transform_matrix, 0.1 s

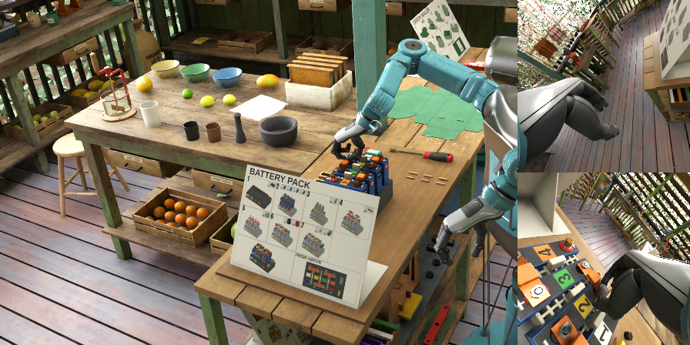R 515 -285 1031, 0 0 -100, 92 -40 0, 2, tips 18 33 107, 18 58 109, 7 44 69. L 449 431 1195, 0 0 -100, -100 -1 0, 43, tips 15 -18 125, 21 -76 126, 5 -76 126. Base. Camera 882 1382 2036, -4 -86 -51, -98 12 -12
right matrix: 0.401 0.916 0.005 0.515 0.916 -0.401 0.003 -0.285 0.005 0.003 -1.000 1.031; gripper: 0.002; thumb: 0.018 0.033 0.107; index: 0.018 0.058 0.109; middle: 0.007 0.044 0.069
left matrix: 0.007 -1.000 0.004 0.449 -1.000 -0.007 0.003 0.431 -0.003 -0.004 -1.000 1.195; gripper: 0.043; thumb: 0.015 -0.018 0.125; index: 0.021 -0.076 0.126; middle: 0.005 -0.076 0.126
base: 0.000 0.000 0.000

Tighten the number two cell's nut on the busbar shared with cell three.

right matrix: 0.589 0.808 0.005 0.515 0.808 -0.589 0.002 -0.285 0.005 0.003 -1.000 1.030; gripper: 0.000; thumb: 0.020 0.054 0.094; index: 0.023 0.038 0.095; middle: 0.007 0.043 0.067
